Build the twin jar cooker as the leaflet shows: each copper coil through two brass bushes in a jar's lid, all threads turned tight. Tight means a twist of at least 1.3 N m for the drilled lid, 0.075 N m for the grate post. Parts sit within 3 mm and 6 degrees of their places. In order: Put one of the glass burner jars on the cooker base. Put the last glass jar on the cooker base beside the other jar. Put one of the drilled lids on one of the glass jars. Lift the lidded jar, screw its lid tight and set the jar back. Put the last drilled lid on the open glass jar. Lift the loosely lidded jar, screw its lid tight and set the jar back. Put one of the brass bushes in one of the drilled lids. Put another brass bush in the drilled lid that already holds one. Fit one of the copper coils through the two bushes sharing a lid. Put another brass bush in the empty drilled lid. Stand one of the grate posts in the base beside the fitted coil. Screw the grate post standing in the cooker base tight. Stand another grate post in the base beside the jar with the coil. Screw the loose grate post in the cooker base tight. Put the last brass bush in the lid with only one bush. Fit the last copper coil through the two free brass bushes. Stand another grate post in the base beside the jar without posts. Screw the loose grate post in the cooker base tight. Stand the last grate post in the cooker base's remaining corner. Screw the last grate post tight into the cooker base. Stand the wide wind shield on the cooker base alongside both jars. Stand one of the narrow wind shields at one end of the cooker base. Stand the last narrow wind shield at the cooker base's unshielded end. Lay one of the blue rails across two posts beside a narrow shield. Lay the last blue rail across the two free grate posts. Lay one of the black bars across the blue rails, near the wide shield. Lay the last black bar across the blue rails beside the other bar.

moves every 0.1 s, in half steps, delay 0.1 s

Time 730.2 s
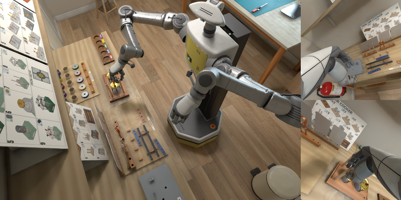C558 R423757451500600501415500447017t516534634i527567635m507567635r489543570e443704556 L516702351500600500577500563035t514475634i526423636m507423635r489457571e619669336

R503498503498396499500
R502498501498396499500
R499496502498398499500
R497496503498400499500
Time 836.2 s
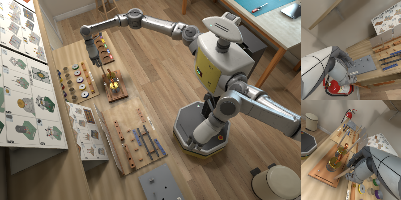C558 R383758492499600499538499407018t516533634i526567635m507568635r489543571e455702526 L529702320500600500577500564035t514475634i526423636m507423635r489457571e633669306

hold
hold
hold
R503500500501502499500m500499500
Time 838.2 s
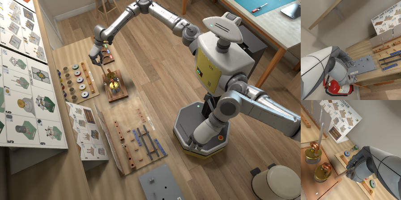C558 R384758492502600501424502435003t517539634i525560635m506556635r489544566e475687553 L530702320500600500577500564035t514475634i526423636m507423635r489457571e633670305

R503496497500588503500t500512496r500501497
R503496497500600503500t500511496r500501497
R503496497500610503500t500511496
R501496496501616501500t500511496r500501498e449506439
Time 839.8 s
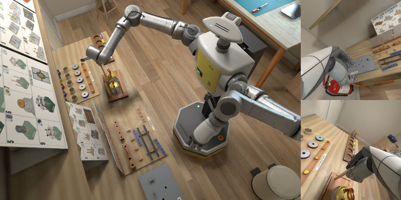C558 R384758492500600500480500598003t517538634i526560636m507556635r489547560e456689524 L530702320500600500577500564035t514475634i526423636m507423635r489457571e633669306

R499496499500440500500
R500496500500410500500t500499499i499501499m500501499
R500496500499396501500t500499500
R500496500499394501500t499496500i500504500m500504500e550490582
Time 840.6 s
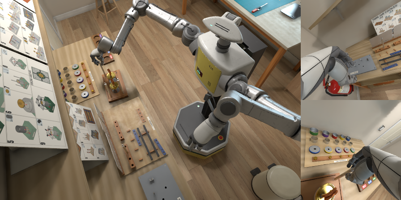C558 R384758491501600501401501516020t516532634i525568635m507569635r489544566e472687550 L530702320500600500577500564035t514475634i526423636m507423635r489457571e633669306

R503498503496404502500t500501500e524490524
R501496501496408502500
R500496503497414500500r500500501
R499496501499418499500
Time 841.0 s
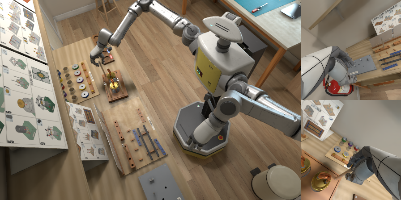C558 R384758492500600501413501450019t516533634i525568635m507568635r489544571e476685553 L530702320500600500577500564035t514475634i526423636m507423635r489457571e633669306

R499496499499416499500e473538482
R501496499499408499500
R504500498497402497500
R503496497497398497500
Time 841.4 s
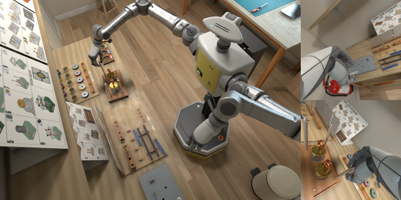C558 R383758492499600502450501413019t516533634i525568635m507568635r489544571e472691551 L530702320500600500577500564035t514475634i526423636m507423635r489457571e633670305

R504498496500394497500
R505498497500394497500
R505498497500412497500
R505498497501452496500
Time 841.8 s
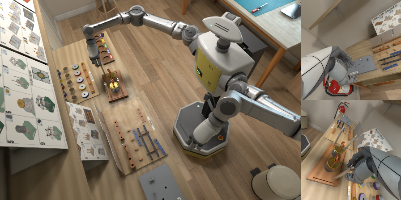C558 R383758492498600499529500404019t516533634i525568635m507568635r489544571e457701529 L529702320500600500577500564035t514475634i526423636m507423635r489457571e633669306

R507498498
hold
hold
hold
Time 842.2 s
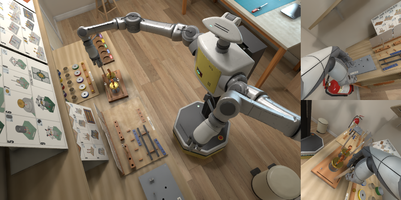C558 R383758492499600500541500409019t516533634i525568635m507568635r489544571e455702525 L530702320500600500577500564035t514475634i526423636m507423635r489457571e633669306

hold
R504498498
hold
hold
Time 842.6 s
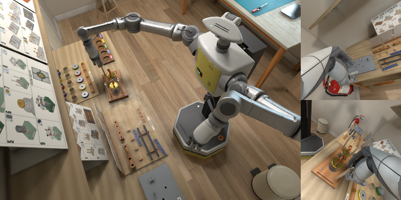C558 R384758491500600500541500409019t516533634i525568635m507568635r489544571e455702525 L529702320500600500577500564035t514475634i526423636m507423635r489457571e633669306

hold
hold
R504498498500502500500
R504498498500504500500t500503500i500496500m500496500
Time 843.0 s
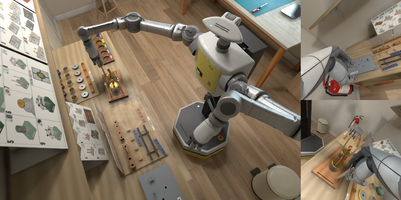C558 R384758492500600500541500409019t516533634i525568635m507568635r489544571e455702525 L529702320500600500577500564035t514475634i526423636m507423635r489457571e633669306

R504498501500506500500
R504498501499508501500t500503500i500496500m500496500
R504496501499508501500t500503500i500496500m500496500
R503496500500508500500t500501500i500496500m500496500
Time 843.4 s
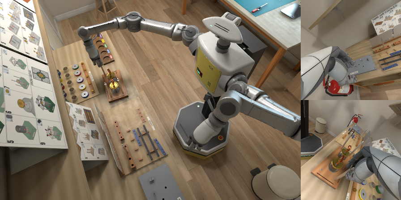C558 R384758492500600500537500407012t516535634i525564635m507564635r489544571e456702527 L529702320500600500577500564035t514475634i526423636m507423635r489457571e633669306

R503498500500508500500t500498500i500495500m500496500
R503498500500514500500i500495500m500496500
R503498500500550500500i500495500m500496500e532480558
R501498501500588500500i500500499m500496500
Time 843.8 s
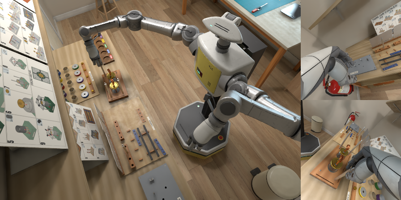C558 R384758491500600501527501404008t516534634i526558636m507559635r489544571e459700534 L529702320500600500577500564035t514475634i526423636m507423635r489457571e633669306

R504498504499610501500t500504500i499498499m500500499
R504498504500612503500t501510498i499495498m500498498r500500498e566452582
R503496503499604504500t501514496i498492497m500496497r500500497
R503498500497592503500t501512496m500493497r500500497e542456537
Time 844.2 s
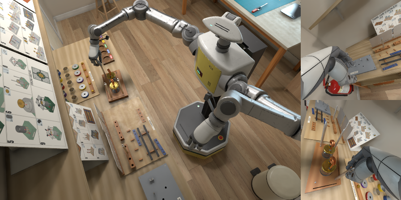C558 R384758492501600502454503411005t516537634i526558635m507559635r489544570e472691551 L530702320500600500577500564035t514475634i526423636m507423635r489457571e633670306

R503496500497584503500t500510496r500500497
R506496500497582503500t500510497r500500497
R506496500499582504500t500511497r500500497
R504496498500588503500t500510497r500500497e494498492
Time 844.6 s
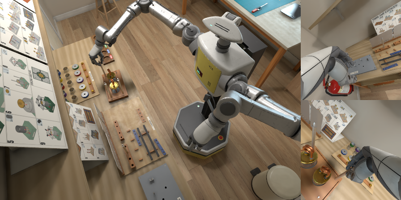C558 R384758492501600500412501453004t517538633i526557635m507558635r489544566e476687554 L529702320500600500577500564035t514475634i526423636m507423635r489457571e633669306

R504498498501600501500t500510496m499493496r500501497
R504496498501610501500t500510497r500501497
R504496498501614501500t500510497e449506439
R503496497501616501500t500509497i498492497r500501498
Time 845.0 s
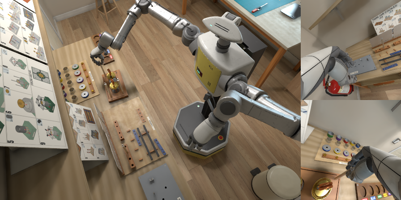C558 R384758492501600499402501522004t517538633i526558635m507559635r489545562e470687547 L529702320500600500577500564035t514475634i526423636m507423635r489457571e633670306

R503496497503616500500t500509497
R504496498503616500500t500510497r499502499e439508400
R504496498503616500500t500510497
R504494498504596498500t500510497
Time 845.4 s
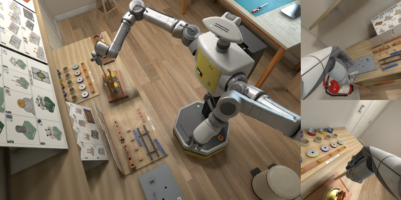C558 R384758492500600498449501586004t517538633i526557635m507558634r489546560e459689530 L529702320500600500577500564035t514475634i526423636m507423635r489457571e633669306

R504494496504552498500t500510497
Rt500510497
R504494498500502500500t500510497
Rt500510497
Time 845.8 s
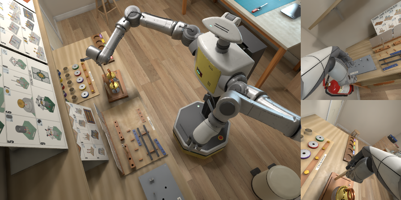C558 R384758492500600500480500598004t517538633i526558635m507558635r488547560e456690524 L529702320500600500577500564035t514475634i526423636m507423635r489457571e633669306

Rt500510497
Rt500505498i499496498m500496498
R503496497500496500500t500501500i500499500m500499500
R503496497500476500500t500499500i500501500m500501500
R501496499500438500500
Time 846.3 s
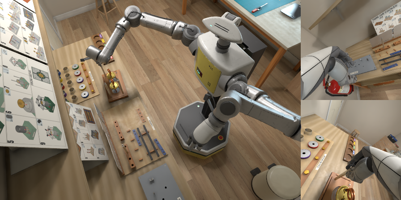C558 R384758492500600499479501598005t517538633i526558636m507559635r488547560e456690524 L529702320500600500577500564035t514475634i526423636m507423635r489457571e633669306

R503496500500410500500t500499500i499500499m500500499e535486569
R503496500500398500500t500498500i499500499m500501499
R503498500499394501500t499495500i500504500m500504500
R503498500499394501500t499497500i500504500m500504500
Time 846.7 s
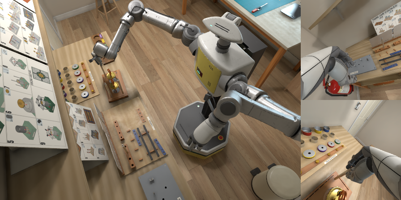C558 R384758491501600501425500566009t516536634i526561635m507562635r488547560e465688541 L530702320500600500577500564035t514475634i526423636m507423635r489457571e633669306

R501498501497396500500t500499500e551492566
R503498503497396500500t500501500i500501500
R503496503497398500500m500501500r500499502
R503498503497404500500i500503500m500502500r500498505
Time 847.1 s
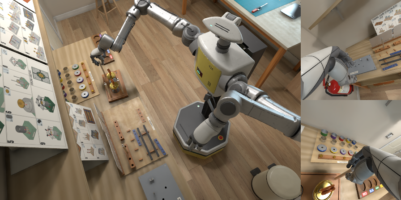C558 R384758491501600502400501497015t516534634i526564635m507565635r488547560e474687552 L530702320500600500577500564035t514475634i526423636m507423635r489457571e633670305

R500496503496410502500r500499506
R499496504497414500500r501499506
R497496503497418500500t500499500r501499505
R499496499499416499500t500499501r500498504e472534480
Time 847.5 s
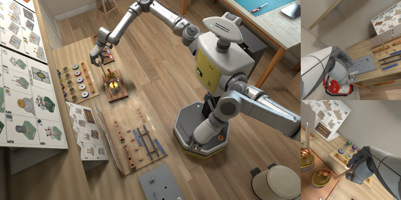C558 R384758492500600502421501438017t516534634i526567635m507567635r489545568e475686553 L530702320500600500577500564035t514475634i526423636m507423635r489457571e633670305

R501498499499408499500
R503500500498402496500
R503498497497398497500r500500501
R504496496498396496500
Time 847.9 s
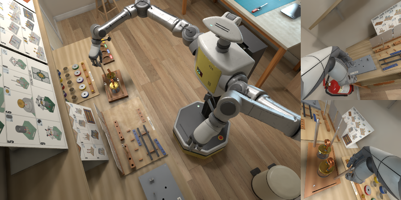C558 R384758492499600501467501406018t516533634i526567635m507567635r489543571e469693548 L530702320500600500577500564035t514475634i526423636m507423635r489457571e633669306

R505496497500394497500
R505498497500412497500
R505498497501452496500
R507498498501484496500
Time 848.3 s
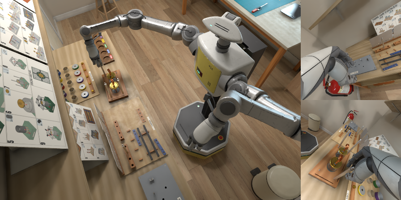C558 R383758492498600499539500408018t516533635i526567635m507567635r489543571e455702526 L529702320500600500577500564035t514475634i526423636m507423635r489457571e633669306

hold
R507498501501500499500
hold
hold
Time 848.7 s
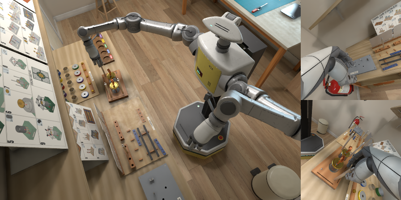C558 R384758492500600500542500409018t516533635i526567635m507567635r489543571e455702525 L530702320500600500577500564035t514475634i526423636m507423635r489457571e633669306

R501498499500504500500t501504500i500497500m500498501
R501498501500506500500t501506500i500495500m500496501
R503498503500508500500t501506500i500495500m500495500
R504498501500508500500t500500499i500495500m500494500
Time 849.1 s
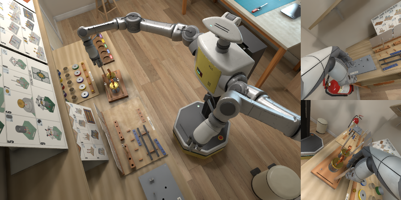C558 R384758492500600500539500408011t516537635i526564636m507564636r489543571e455702526 L529702320500600500577500564035t514475634i526423636m507423635r489457571e633669306

R504498498500508500500i500495500m500494500
R504498498500506500500i500494500m500494500
R503498500500506500500t500501500i499497500m500499499
R501498501499514501500t501507498i499498498m500498498r500500499e505492512
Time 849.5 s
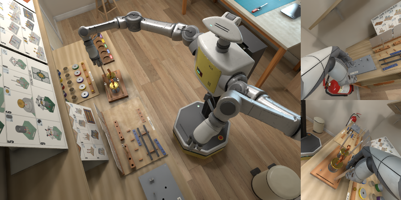C558 R384758491500600500534500406007t516535634i526558636m507558636r489543571e456702528 L529702320500600500577500564035t514475634i526423636m507423635r489457571e633669306

R503498503500550503500t501513496i498497497m500496497r500500497
R503496503501590501500t501513497i499496498
R506496502499610501500t501510498r500500497e570456605
R504496501499614501500t500510497i498493497m499496498r500500497
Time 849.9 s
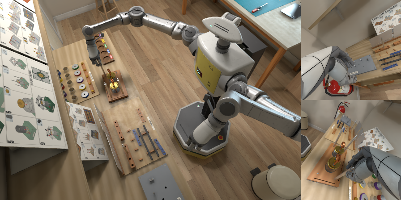C558 R383758492501600502492502400004t517538634i526560635m507557634r489543569e466696545 L529702320500600500577500564035t514475634i526423636m507423635r489457571e633669306

R504496498497602503500t500511496i498492497m499495498r500500497e554450556
R504496498497590503500t500511496r500501497
R504496498497584503500t500512496i498491497r500501497
R504496498499582501500t500512496r500501497
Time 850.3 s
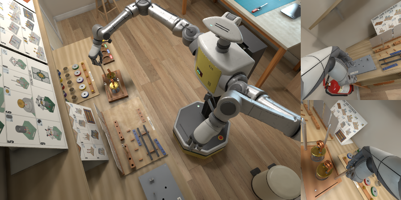C558 R384758492501600501429502429003t517539634i526560635m506556634r489544565e475688553 L529702320500600500577500564035t514475634i526423636m507423635r489457571e633670305

R504496496499580504500t500512496r500501497e506490502
R504496496500588503500t500512496m500495498
R504496496500600503500t500512496r500501498
R501496496501612501500t500512497r500502499
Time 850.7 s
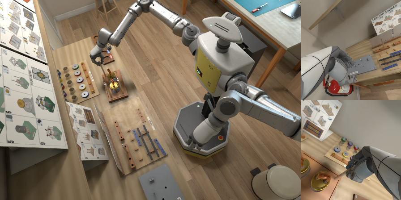C558 R384758492501600500404501473003t517539634i526560635m506556635r489545561e476686554 L529702320500600500577500564035t514475634i526423636m507423635r489457571e633670305

R501496496501614501500t500512497e446506437
R501496496501616501500t500512496
R501496496504616501500t500513496
R501496496503616500500t500513496
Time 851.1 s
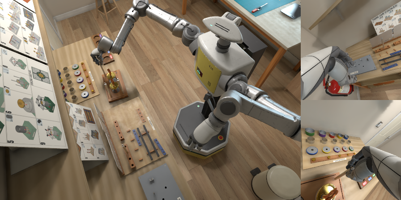C558 R384758492500600498419501559003t517539634i526559635m507556635r489547560e464689540 L530702320500600500577500564035t514475634i526423636m507423635r489457571e633670305

R501496496503616500500t500513496e441510392
R501496496503594500500t499513496
R501496496504554498500t499513496
Rt499512496
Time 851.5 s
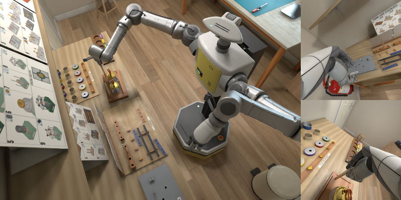C558 R384758492500600499477501597003t517539634i526560636m507556635r489547560e456690525 L529702320500600500577500564035t514475634i526423636m507423635r489457571e633670305

Rt499512496
Rt499512496
R501496499501498501500t499507498i499495499m500497499
R501496499501496501500t500501500i500499500m500499500
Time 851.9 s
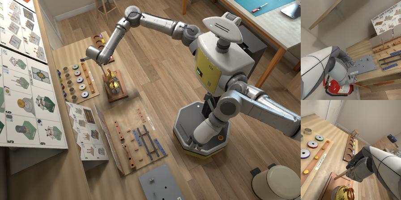C558 R384758492501600500480500598003t517539634i526560636m507556635r489547560e456691524 L530702320500600500577500564035t514475634i526423636m507423635r489457571e633670306

R501496499500476500500t500499500i500500499m500501500
R500498497499438499500i500501500
R500498500499410501500t500499500m500501500
R501496501499398501500t500499500i499501500m500501500
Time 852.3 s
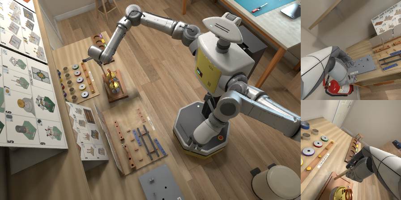C558 R384758492501600500454500589006t516538634i527562636m507558635r489547560e460690533 L530702320500600500577500564035t514475634i526423636m507423635r489457571e633670306

R500498500499394501500t499496500i499504499m500505500e550486579
R499498499497394500500t499495500i500507499m500511500r500498505
R501498499497396500500i500506500m500512500r500497507
R504496501497396500500t500499500i500502500m500507500r500497507
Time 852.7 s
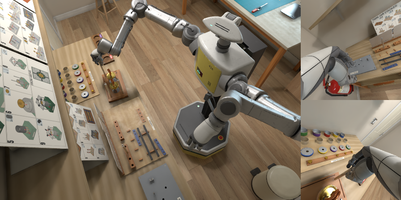C558 R384758491501600501406501534017t516534634i526567635m507566635r489545563e470688548 L530702320500600500577500564035t514475634i526423636m507423635r489457571e633670305

R504496504497398500500m500501500r500499505
R503498505497404500500m500498500r500500504
R500498503496408502500
R499498501497414500500m500498500
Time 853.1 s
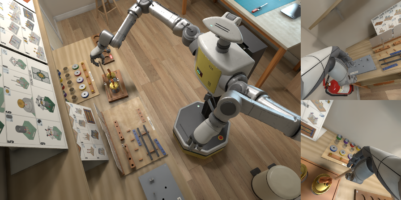C558 R384758491501600502404501472019t516533634i526568635m507569635r489544570e476687554 L530702320500600500577500564035t514475634i526423636m507423635r489457571e633670306

R499496501499420499500
R500496500499418499500e475528480
R503496500499408499500
R503498500497402497500
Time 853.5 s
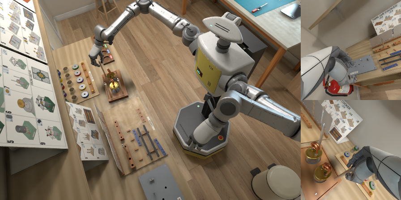C558 R384758492499600502437501423018t516533634i526568635m506567635r489544571e474689553 L530702320500600500577500564035t514475634i526423636m507423635r489457571e633670305

R503496497497396497500
R504498496498396496500
R505498497501394496500
R507498495501414496500
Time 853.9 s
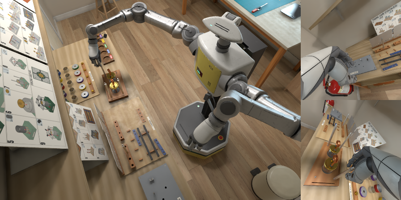C558 R383758492498600500512500401018t516533634i526568635m507567635r489544571e459700534 L529702320500600500577500564035t514475634i526423636m507423635r489457571e633670306

R508498497501452496500
R508498499
hold
hold
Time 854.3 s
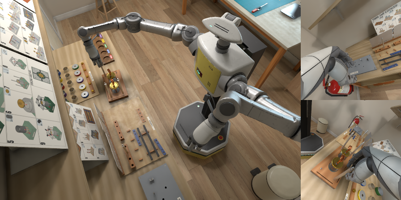C558 R384758492499600500541500409018t516533634i526568635m506567635r489544571e455702526 L529702320500600500577500564035t514475634i526423636m507423635r489457571e633669306

hold
R503500497500502500500t500501500i500499500m500499500
R501498499500506500500t501505500i500495500m500496500
R503498503500508500500m500495500
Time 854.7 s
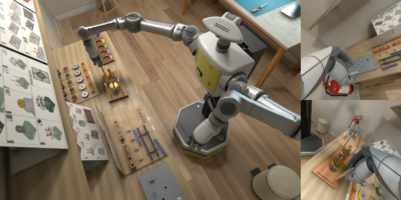C558 R384758491500600500540500408017t516534634i526567635m506567635r489544571e455702526 L529702320500600500577500564035t514475634i526423636m507423635r489457571e633669306

R503496503500508500500t501505500i500495500m500495500
R504498501500506500500t500499500i500495500m500495500
R504498498500506500500i500495500m500495500
R504498498500508500500i500494500m500495500
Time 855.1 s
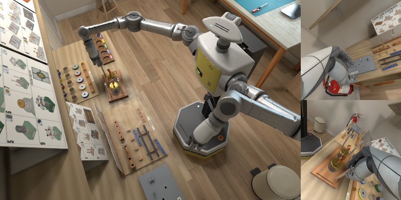C558 R384758492500600500536500407008t516537635i526561636m506561635r489544571e456702527 L530702320500600500577500564035t514475634i526423636m507423635r489457571e633669306

R503498500500514500500t500503500i500499500m500500499
R503498503500550500500t501509498i499498499m500499499r500500499e531484559
R502498504500588503500t502515496i498496498m500497498r500500497
R504496504499608501500t501514495i498494497m500496498
